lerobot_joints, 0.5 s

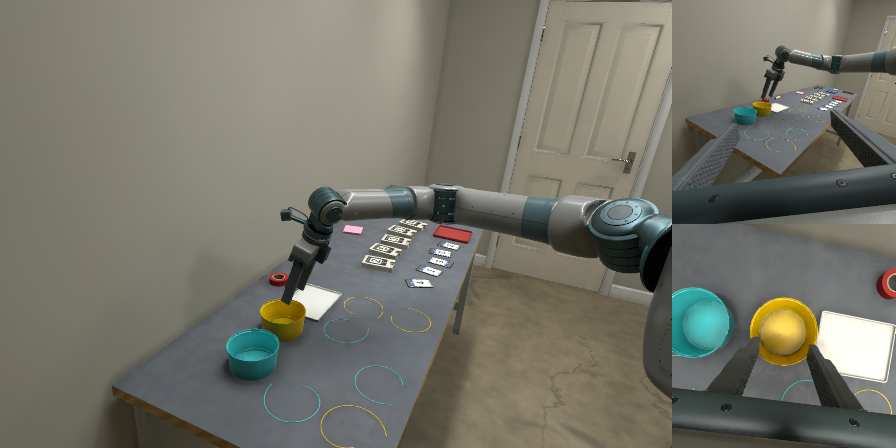R joints 52 74 -49 91 -114 84 52, 594 -654 126, 23 -20 -95, -63 -78 1, 66. L joints 48 32 -36 87 129 -72 129, 619 54 277, -16 -98 -7, -95 14 27, 128. Torso joints 759. Camera 804 286 685, -29 -89 -36, -96 29 6
{"right_j1.pos": 52.5, "right_j2.pos": 74.0, "right_j3.pos": -49.1, "right_j4.pos": 90.7, "right_j5.pos": -114.0, "right_j6.pos": 83.9, "right_j7.pos": 52.0, "right_grip.pos": 52, "left_j1.pos": 48.4, "left_j2.pos": 32.0, "left_j3.pos": -36.4, "left_j4.pos": 86.8, "left_j5.pos": 129.4, "left_j6.pos": -72.0, "left_j7.pos": 129.3, "left_grip.pos": 100, "t1.pos": 758.7}

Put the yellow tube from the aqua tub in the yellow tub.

{"right_j1.pos": 51.5, "right_j2.pos": 74.2, "right_j3.pos": -49.4, "right_j4.pos": 117.7, "right_j5.pos": -133.5, "right_j6.pos": 89.8, "right_j7.pos": 77.8, "right_grip.pos": 86, "left_j1.pos": 48.5, "left_j2.pos": 31.9, "left_j3.pos": -36.4, "left_j4.pos": 86.7, "left_j5.pos": 129.3, "left_j6.pos": -71.9, "left_j7.pos": 129.3, "left_grip.pos": 100, "t1.pos": 758.7}
